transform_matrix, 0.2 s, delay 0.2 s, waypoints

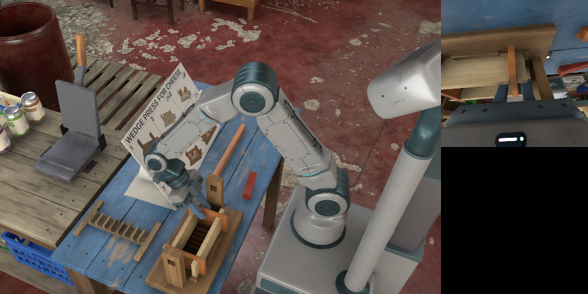R 377 122 887, -57 -2 -82, 3 -100 0, 26. Base. Camera 24 761 1888, 30 -64 -71, -91 -42 0
matrix: 0.823 0.027 -0.567 0.377 0.021 -1.000 -0.018 0.122 -0.567 0.003 -0.823 0.887; gripper: 0.026
base: 0.000 0.000 0.000

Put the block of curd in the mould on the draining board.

matrix: 0.819 0.027 -0.573 0.377 0.022 -1.000 -0.016 0.122 -0.573 0.001 -0.819 0.892
base: 0.001 0.000 -0.001
